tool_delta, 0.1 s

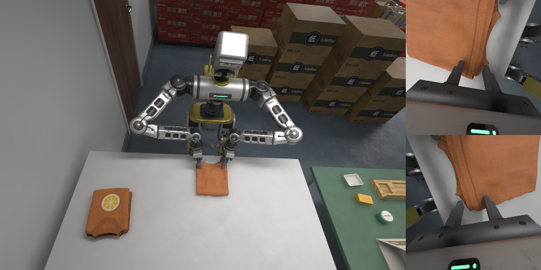R 85 1062 622, 21 93 -30, 2 -31 -95, 47. L 222 1061 632, -19 93 -30, -2 31 95, 44. Base. Camera 1892, 8 78 62, 100 -10 0

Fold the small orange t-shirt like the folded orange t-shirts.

R500501501500499500494 L499500501501499500494
